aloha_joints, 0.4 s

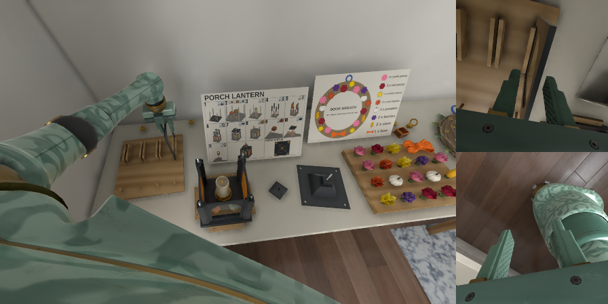R joints 53 78 -123 139 40 -69 22, 123 -313 160, 1 -1 -100, -99 12 -1, 48. L joints 39 41 -34 54 82 -94 -123, 481 468 148, 1 -3 -100, 54 -84 3, 29. Torso joints 488. Base. Head 24 55. Camera 92 29 754, 52 23 -82, 40 -92 0
[0.686, 0.720, -0.598, 0.934, 1.428, -1.639, -2.139, 0.27, 0.927, 1.361, -2.154, 2.425, 0.698, -1.210, 0.380, 0.44, 0.488, 0.000, 0.000, 0.000, 0.413, 0.964]

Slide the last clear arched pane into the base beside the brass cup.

[0.687, 0.720, -0.599, 0.934, 1.426, -1.637, -2.139, 0.00, 0.927, 1.361, -2.154, 2.425, 0.698, -1.210, 0.380, 0.44, 0.488, 0.000, 0.000, 0.000, 0.413, 0.962]
